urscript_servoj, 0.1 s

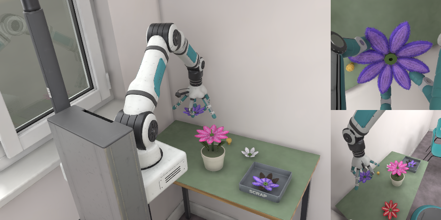R joints -21 51 80 5 48 5, 652 241 182, 0 6 -100, 98 21 1, 74, tips 0 -45 146, 109 -35 133, 27 38 147, -26 35 147, -107 -34 134. Torso joints 757. Base. Camera -497 -713 1017, 61 63 -48, 66 -74 -12
servoj([-0.3615, 0.8844, 1.3936, 0.0786, 0.8409, 0.0946])
rq_move(135)
set_thumb([0.000, -0.045, 0.146])
set_index([0.109, -0.035, 0.133])
set_middle([0.027, 0.038, 0.147])
set_ring([-0.026, 0.035, 0.147])
set_little([-0.107, -0.034, 0.134])
set_torso([0.757])
set_base([0.000, 0.000, 0.0000])

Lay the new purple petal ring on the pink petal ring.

servoj([-0.3196, 0.7531, 1.5511, 0.0794, 0.8235, 0.0505])
rq_move(159)
set_thumb([0.000, -0.043, 0.146])
set_index([0.110, -0.036, 0.132])
set_middle([0.026, 0.034, 0.146])
set_little([-0.107, -0.035, 0.134])
set_base([0.000, 0.000, 0.0001])
